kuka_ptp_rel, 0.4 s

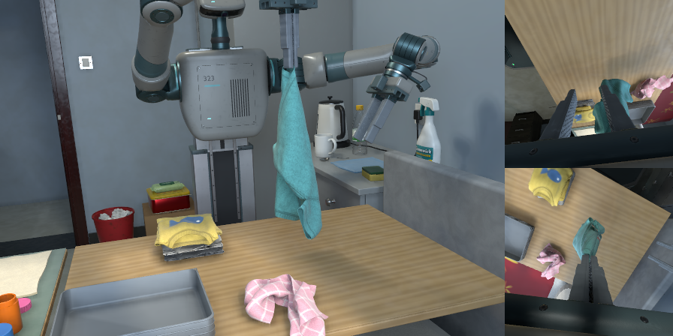R joints 121 -1 -93 58 118 -103 41, 625 74 464, 0 0 -100, -35 94 0, 2. L joints 108 68 -103 111 120 -68 -48, 545 294 262, 6 -53 -85, 100 9 2, 44. Torso joints 683. Base. Camera 1679 -246 478, -95 20 -23, 21 98 -5

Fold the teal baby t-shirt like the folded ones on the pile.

R: PTP_REL {A1 0.97, A2 0.52, A3 -2.02, A4 0.08, A5 2.02, A6 1.04, A7 11.04}
R: GRIP(5.5)
L: PTP_REL {A1 -2.29, A2 0.82, A3 1.72, A4 -0.64, A5 4.51, A6 3.67, A7 -2.75}
SET_torso({t1 -0.8})
